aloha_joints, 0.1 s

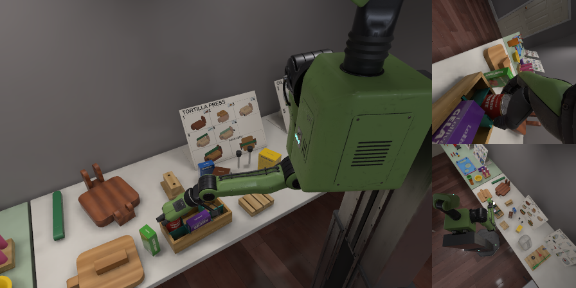R joints -8 6 93 -36 -39, 472 -233 839, 30 -46 -83, 85 52 3, 47, tips 15 13 124, 23 75 125, 5 74 125, -10 43 56. Torso joints 856. Base. Camera 303 457 1668, 0 -81 -59, -100 3 -3
[-0.146, 0.107, 1.631, -0.626, -0.675, 0.49, 0.015, 0.013, 0.124, 0.023, 0.075, 0.125, 0.005, 0.074, 0.125, -0.010, 0.043, 0.056, 0.856, 0.000, 0.000, 0.000]

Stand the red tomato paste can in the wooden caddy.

[-0.142, 0.105, 1.600, -0.599, -0.677, 0.33, 0.018, 0.051, 0.114, 0.022, 0.056, 0.120, 0.005, 0.054, 0.118, -0.010, 0.043, 0.056, 0.857, 0.000, 0.000, 0.000]
